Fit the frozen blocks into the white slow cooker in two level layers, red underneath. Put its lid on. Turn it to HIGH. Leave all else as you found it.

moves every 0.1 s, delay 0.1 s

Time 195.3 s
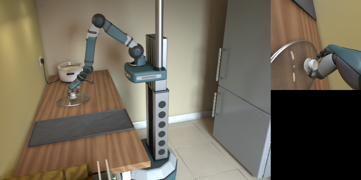C523 R374665640471590534423500436028t515517624i515577625m506544574e436533647

Rt500504500i500495500
Rt500504500i500500499
Rt500504500i500501500
Rt500501500i500498500
Rt500504499i501491499m500500499
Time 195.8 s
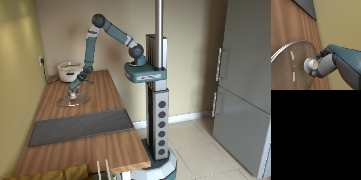C523 R374665640471590534423500436022t515522625i515574625m506544574e436533647

Rt500510498i501487498m500500497
Rt501513497i502485497
Rm500500497
Rt501513497m500500497
Rm500500497
Ri501486497m500500497
hold
R500500501498503498500m500500497
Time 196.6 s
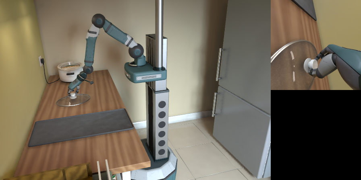C523 R374665640471590534423500436020t515524624i515572625m506544568e436533648

R499499501495506497500
R499499501493510495500
R498499502491513494500m500501498
R498499503490514493500
